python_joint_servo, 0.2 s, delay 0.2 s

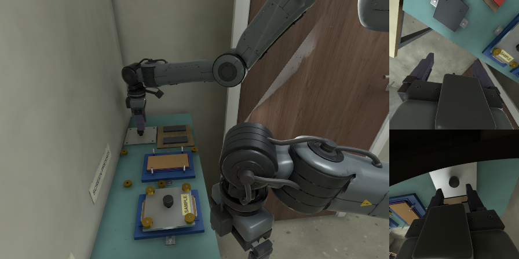R joints 19 22 47 57 -3 -86 -27, 387 -667 66, 0 1 -100, -37 -93 -1, 56. L joints 8 -7 -38 92 -3 -102 42, 390 -43 129, 0 0 -100, 0 -100 0, 94. Torso joints 574. Base. Camera 557 123 517, -40 -75 -53, -88 47 -1
right.servo_j([0.329, 0.377, 0.827, 0.996, -0.046, -1.497, -0.467])
right.gripper.move(0.056)
left.servo_j([0.139, -0.125, -0.662, 1.603, -0.055, -1.789, 0.726])
left.gripper.move(0.094)
torso.move(0.574)
base.move(0.000, 0.000, 0.000)

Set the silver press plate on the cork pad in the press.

right.servo_j([0.335, 0.386, 0.824, 0.972, -0.046, -1.479, -0.467])
left.servo_j([0.140, -0.125, -0.661, 1.602, -0.055, -1.790, 0.726])
